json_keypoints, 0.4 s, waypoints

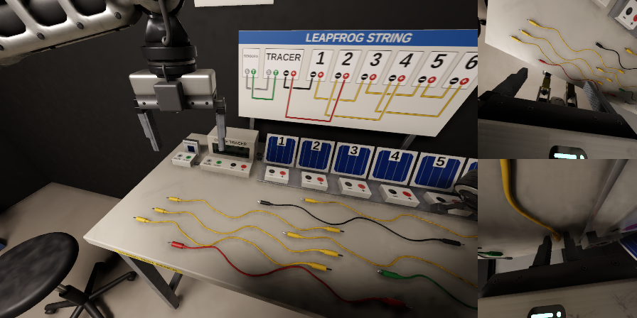R 355 -696 16, -18 -69 -70, 97 -26 0, 24. L 393 93 276, 0 0 -100, 0 -100 0, 110. Base. Head 0 37. Camera 127 0 439, 80 0 -60, 0 -100 0
{"right": {"points": [376.6, -613.5, 100.7, 333.3, -690.0, 16.2, 376.0, -701.4, 16.1]}, "left": {"points": [392.8, 92.8, 396.2, 392.9, 27.7, 276.2, 392.8, 157.7, 276.1]}, "base": [0.0, 0.0, 0.000], "head": [0.000, 0.644]}

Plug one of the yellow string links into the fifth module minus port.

{"right": {"points": [376.8, -613.4, 96.8, 333.1, -689.7, 12.1, 375.8, -701.2, 12.0]}, "left": {"points": [392.7, 92.8, 396.2, 392.8, 27.7, 276.2, 392.7, 157.7, 276.1]}, "head": [-0.004, 0.644]}
